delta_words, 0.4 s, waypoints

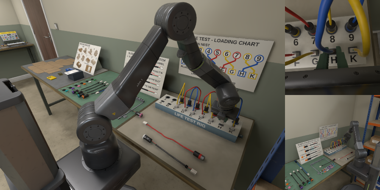R 411 516 616, 31 87 38, 76 2 -65, 16. Base. Camera 605, -1 51 86, 100 2 0

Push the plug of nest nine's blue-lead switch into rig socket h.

R down 6 tipnear 1 tipleft 1 close 16 B500500500
